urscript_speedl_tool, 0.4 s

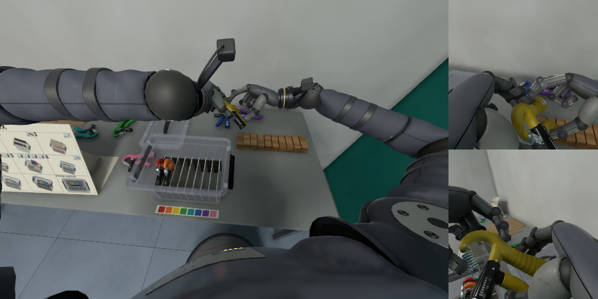R 35 314 382, -77 53 -35, -58 -37 73, 50, tips 15 14 124, 23 78 125, 6 80 125, -10 43 56, -22 42 51. L 6 273 347, 58 78 26, 37 3 -93, 54, tips 15 -10 125, 24 -78 126, 6 -79 126, -10 -40 66, -21 -39 59. Base. Camera 621, 0 81 59, 100 0 0

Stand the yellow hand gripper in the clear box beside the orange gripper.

speedl(in_tool([0.000, 0.000, 0.000, 0.00, 0.00, 0.00]), a=5) # right
rq_move(161) # right
set_thumb([0.000, 0.000, 0.000]) # right
set_index([0.000, 0.000, 0.000]) # right
set_middle([0.000, 0.000, 0.000]) # right
set_ring([0.000, 0.000, 0.000]) # right
set_little([0.000, 0.000, 0.000]) # right
speedl(in_tool([0.000, 0.000, 0.000, 0.00, 0.00, 0.00]), a=5) # left
rq_move(159) # left
set_thumb([0.006, -0.083, -0.015]) # left
set_index([-0.002, 0.028, -0.006]) # left
set_middle([-0.002, 0.020, -0.008]) # left
set_ring([0.000, 0.000, -0.012]) # left
set_little([0.002, 0.000, -0.008]) # left
set_base([0.000, 0.000, 0.000])
